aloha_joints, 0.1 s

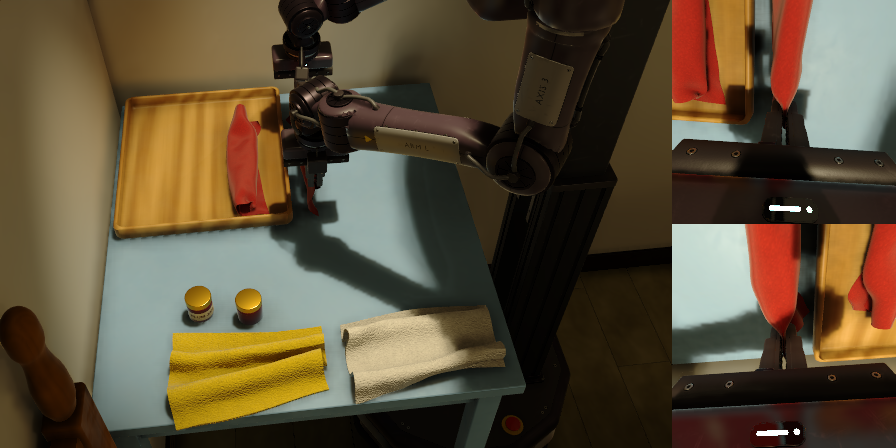R joints -21 11 -1 99 -10 -77 -75, 328 -280 76, 0 -13 -99, 100 0 0, 4. L joints -3 2 -37 83 -23 -72 -31, 328 -48 75, 1 -17 -99, -100 0 -1, 4. Torso joints 944. Base. Camera 405 901 1039, -8 -65 -75, -99 12 0
[-0.055, 0.028, -0.652, 1.450, -0.394, -1.254, -0.540, 0.04, -0.371, 0.187, -0.020, 1.729, -0.182, -1.352, -1.305, 0.03, 0.944, 0.000, 0.000, 0.000]

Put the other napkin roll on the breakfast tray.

[-0.018, 0.019, -0.656, 1.381, -0.380, -1.212, -0.545, 0.04, -0.333, 0.187, -0.027, 1.668, -0.182, -1.311, -1.304, 0.04, 0.945, 0.000, 0.000, 0.000]
